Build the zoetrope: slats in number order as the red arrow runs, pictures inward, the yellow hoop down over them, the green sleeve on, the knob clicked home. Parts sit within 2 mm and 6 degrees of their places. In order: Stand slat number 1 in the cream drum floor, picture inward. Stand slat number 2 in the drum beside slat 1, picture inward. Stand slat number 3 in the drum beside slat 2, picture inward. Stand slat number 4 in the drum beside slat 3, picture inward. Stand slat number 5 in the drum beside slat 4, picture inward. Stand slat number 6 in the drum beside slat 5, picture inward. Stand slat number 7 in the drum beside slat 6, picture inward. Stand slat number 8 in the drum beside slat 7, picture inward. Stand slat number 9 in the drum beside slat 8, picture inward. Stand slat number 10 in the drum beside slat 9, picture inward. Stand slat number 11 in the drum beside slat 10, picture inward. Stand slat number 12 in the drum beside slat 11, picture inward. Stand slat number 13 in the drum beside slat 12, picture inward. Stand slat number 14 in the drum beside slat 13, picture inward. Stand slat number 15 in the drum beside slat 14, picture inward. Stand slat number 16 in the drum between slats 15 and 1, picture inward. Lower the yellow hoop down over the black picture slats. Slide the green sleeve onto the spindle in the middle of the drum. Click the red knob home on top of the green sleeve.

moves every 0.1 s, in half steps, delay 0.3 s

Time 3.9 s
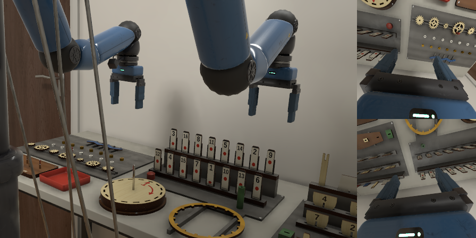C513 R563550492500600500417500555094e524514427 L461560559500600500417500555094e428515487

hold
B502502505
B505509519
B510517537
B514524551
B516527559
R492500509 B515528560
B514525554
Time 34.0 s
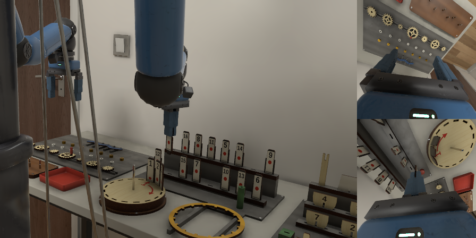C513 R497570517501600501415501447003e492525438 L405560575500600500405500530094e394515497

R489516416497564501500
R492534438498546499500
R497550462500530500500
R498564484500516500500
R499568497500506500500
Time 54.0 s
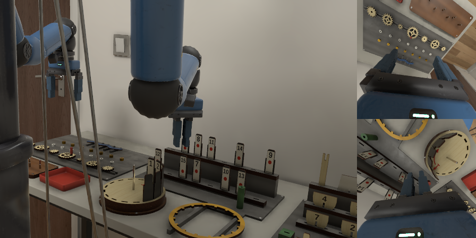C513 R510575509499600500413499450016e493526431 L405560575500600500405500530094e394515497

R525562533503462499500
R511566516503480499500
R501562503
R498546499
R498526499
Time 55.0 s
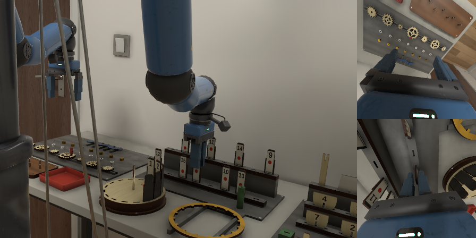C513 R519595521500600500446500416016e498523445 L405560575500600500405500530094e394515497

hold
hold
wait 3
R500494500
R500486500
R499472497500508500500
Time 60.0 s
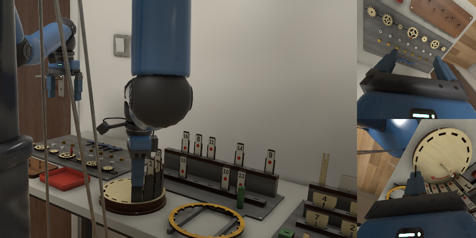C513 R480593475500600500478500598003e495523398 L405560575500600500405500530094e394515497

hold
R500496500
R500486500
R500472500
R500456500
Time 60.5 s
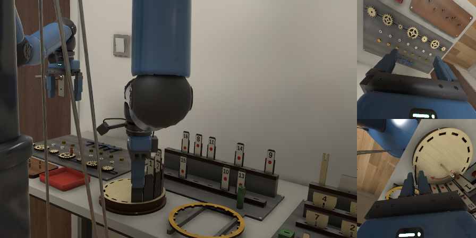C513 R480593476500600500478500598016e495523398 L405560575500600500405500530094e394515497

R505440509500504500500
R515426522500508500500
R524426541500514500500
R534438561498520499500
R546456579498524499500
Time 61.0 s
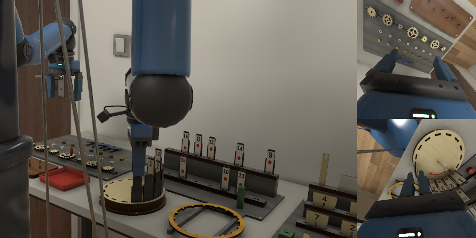C513 R480582477500600501480499598016e494524399 L405559575500600500405500530094e394515497

R555474594500530500500
R561488601500534500500
R563496604500534500500
R563500604501534498500
R562500603501534498500
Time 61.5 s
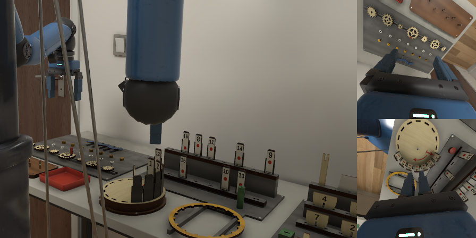C513 R492569497499600500503500600016e490526422 L405560575500600500405500530094e394515497

R560498603501534498500
R560498603501534498500
R556502597500530500500
R548508584502526501500
R537518564503522499500
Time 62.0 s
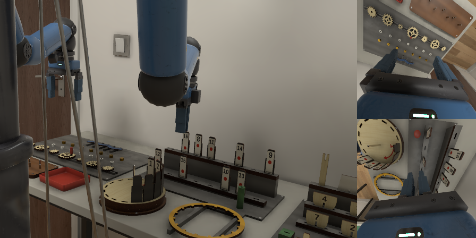C513 R509569526500600500535500594016e496521451 L405560575500600500405500530094e394515497

R525532544501516498500
R515544526501508498500
R506548511
R499542502
R498530499502500501500
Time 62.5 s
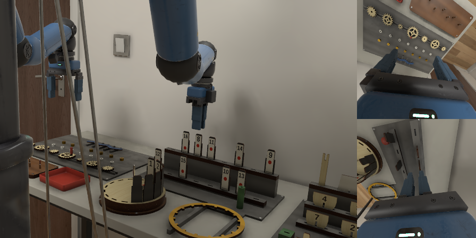C513 R521575545500600499554501584016e502512468 L405560575500600500405500530094e394515497

R498518499
R500508500
hold
hold
hold
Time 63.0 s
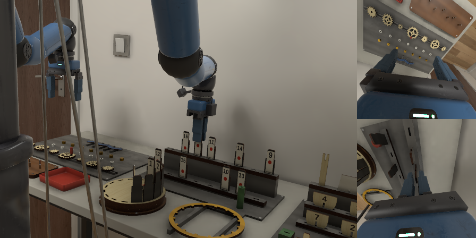C513 R521583545500600500554500584016e502512469 L405560575500600500405500530094e394515497

R499500497500500500484
hold
hold
hold
hold
hold
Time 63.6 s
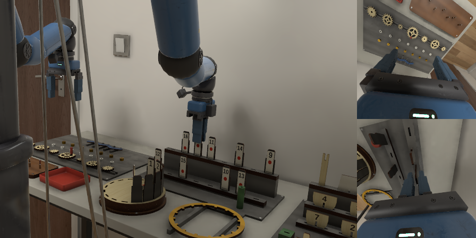C513 R521583545500600500554500584016e502512469 L405560575500600500405500530094e394515497

R500496500
R500488500
R498474499500494500500
R497462497500484500500
R491452490500468500500
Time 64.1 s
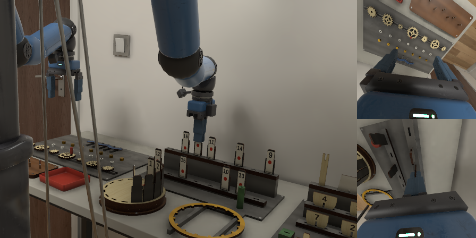C513 R521582545500600500554500584003e502512468 L405560575500600500405500530094e394515497

R485448478500450500500
R476456465500434500500
R465470450500418500500
R457482439498406499500
R451492433498402499500
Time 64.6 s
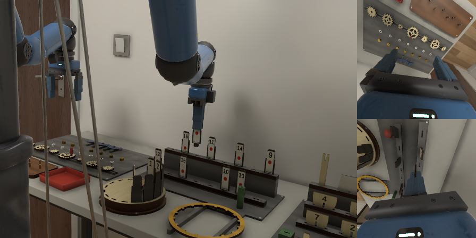C513 R517569539500600501511499599003e500515463 L405560575500600500405500530094e394515497

R448500429500402500500
R447502427500400500500
R449500427498400499500
R449500427498400499500
R449502427499402502500
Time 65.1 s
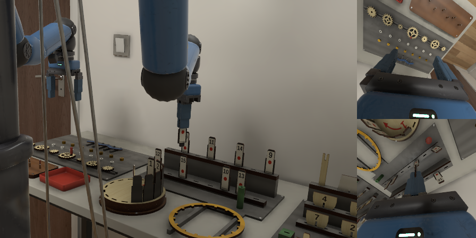C513 R503567520500600501426500567003e494523444 L405560575500600500405500530094e394515497

R449502427499402502500
R448500429500400500500
R449500427500400500500
R449500427498402499500
R447500427498402499500
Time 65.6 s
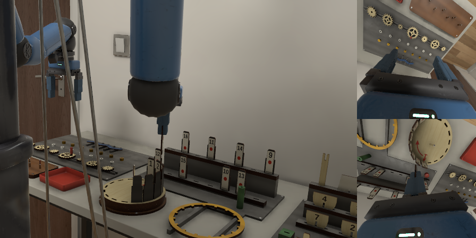C513 R490567502500600501401500488003e490526424 L405560575500600500405500530094e394515497

R450502430499404502500
R454504436499410502500
R459512445500422500500
R469526456500440500500
R479544469499458502500
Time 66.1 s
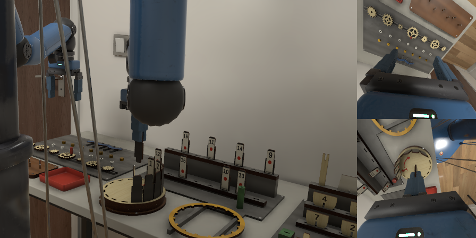C513 R476568483500600500449500414003e494525407 L405560575500600500405500530094e394515497

R490560483499476502500
R497566492500488500500
R502562496
R503550499
R503534499
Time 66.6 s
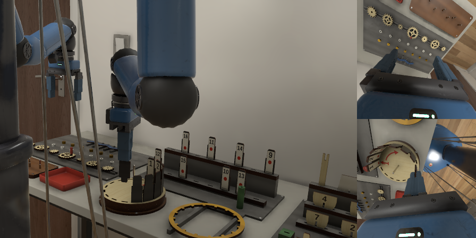C513 R471581475500600500483500401003e498524400 L405560575500600500405500530094e394515497

R500518500
R500508500
hold
hold
R500502500
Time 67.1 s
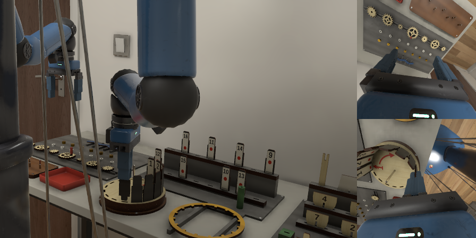C513 R472589475500600500483500401003e497524400 L405560575500600500405500530094e394515497

R500504500
R500506500
R500510500
R500514500
R500516500
R500510500
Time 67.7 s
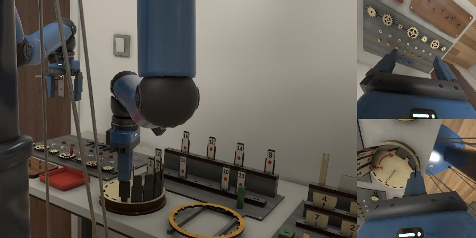C513 R472591475500600500483500401003e497524400 L405560575500600500405500530094e394515497

hold
hold
hold
R500500500500500500513
hold
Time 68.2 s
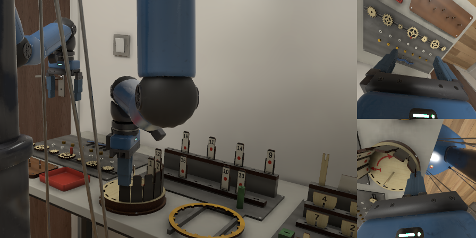C513 R472593475500600500483500401003e497524401 L405560575500600500405500530094e394515497

hold
hold
hold
hold
R500496500
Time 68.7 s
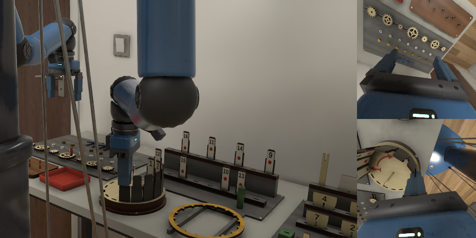C513 R472593475500600500483500401015e497524401 L405560575500600500405500530094e394515497

R500488500
R500474500
R503456499
R510440502500502500500
R523428508500504500500
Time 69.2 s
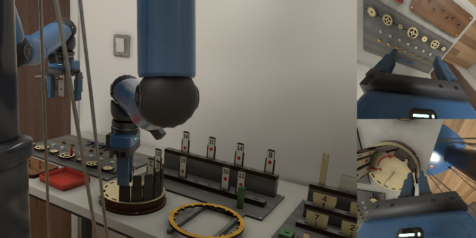C513 R472591475500600500483500401016e497524400 L405560575500600500405500530094e394515497

R541428516500504500500
R564438524500506500500
R584454533500510500500
R600474540498512499500
R610490542498512499500
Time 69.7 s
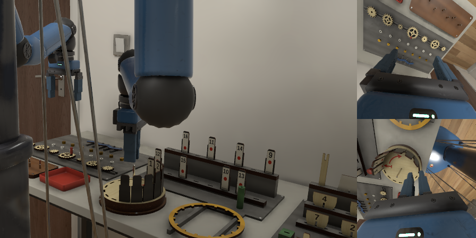C513 R481572479500600500479500402016e494524400 L405560575500600500405500530094e394515497

R614496544501514498500
R615500542501514498500
R615500542499512497500
R614500544499512497500
R614500544501514498500
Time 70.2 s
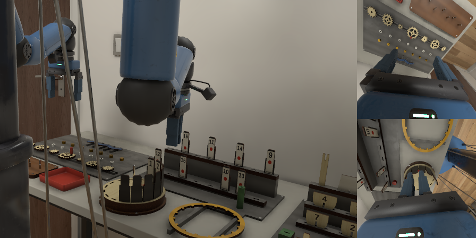C513 R507569489499600500469500405016e489526415 L405560575500600500405500530094e394515497

R616500544501514498500
R616500544499514497500
R614500544499512497500
R612500543501512498500
R605502540501512498500
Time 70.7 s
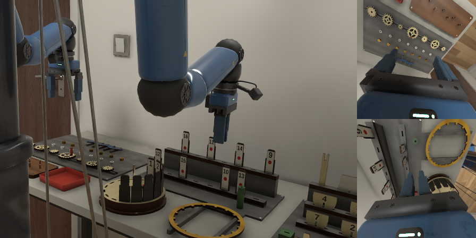C513 R541569502499600500456499410016e500525435 L405560575500600500405500530094e394515497

R590508533501512498500
R571518527501508498500
R548532519501506498500
R529542513
R512546507
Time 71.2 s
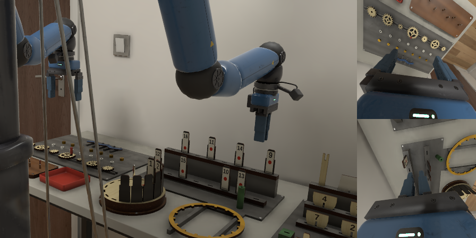C513 R567571511499600500447499415016e516517451 L405560575500600500405500530094e394515497

R502542501
R500530500
R500518500
hold
hold
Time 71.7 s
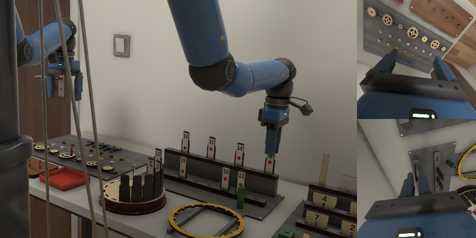C513 R571581513500600500446500416016e519516453 L405560575500600500405500530094e394515497

hold
R498500499500500500484
hold
hold
hold
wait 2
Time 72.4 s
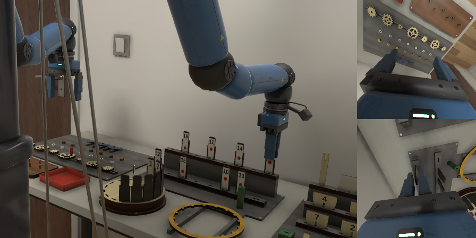C513 R571583513500600500446500416011e519516453 L405560575500600500405500530094e394515497

R500496500
R500486500
R498470499500502500500
R493452497500506500500
R481434494500516500500
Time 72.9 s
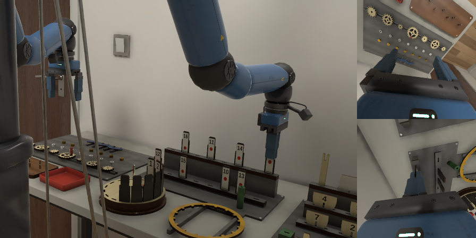C513 R571581513500600500446500416003e519516453 L405560575500600500405500530094e394515497

R460420487500532500500
R437420479499552502500
R412432472499572502500
R396452468499586502500
R387474464504594502500
